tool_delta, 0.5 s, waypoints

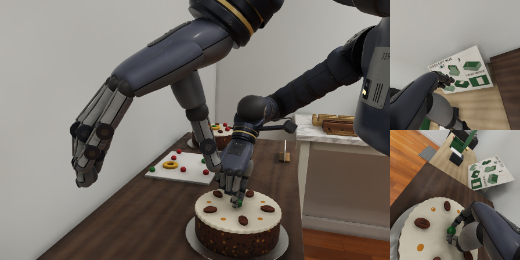R 104 344 666, 0 100 0, -50 0 -87, 6, tips 16 32 125, 16 62 126, 7 44 66, -10 41 59, -22 40 53. L -38 110 286, 0 100 0, 99 0 14, 96, tips 15 12 123, 21 -106 124, 4 -106 125, -13 -107 122, -28 -104 102. Base. Camera 440, 0 26 97, 100 -1 0

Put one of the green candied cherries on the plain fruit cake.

R501500502500500500502t500498500i500502500m500500500r501499500l500500500 L501500500
